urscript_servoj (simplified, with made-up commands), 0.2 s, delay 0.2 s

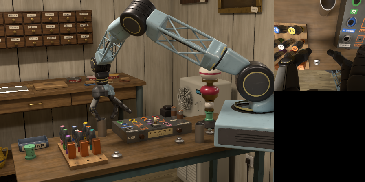R joints -7 57 -42 83 40 56 94, 790 -252 160, -3 -4 -100, -75 -66 5, 51, tips 0 -38 176, 30 124 158, 0 36 178, -30 125 157. Torso joints 562. Base. Camera 44 1346 669, 33 -92 -21, -94 -33 -3
servoj([-0.1275, 1.0021, -0.7418, 1.4472, 0.6942, 0.9846, 1.6488])
rq_move(169)
set_thumb([0.000, -0.038, 0.176])
set_index([0.030, 0.124, 0.158])
set_middle([0.000, 0.036, 0.178])
set_ring([-0.030, 0.125, 0.157])
set_torso([0.562])
set_base([0.000, 0.000, 0.0000])

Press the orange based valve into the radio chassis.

servoj([-0.1373, 1.0215, -0.6527, 1.3334, 0.5975, 0.9875, 1.3833])
rq_move(168)
set_index([0.030, 0.125, 0.158])
set_middle([0.000, 0.037, 0.178])
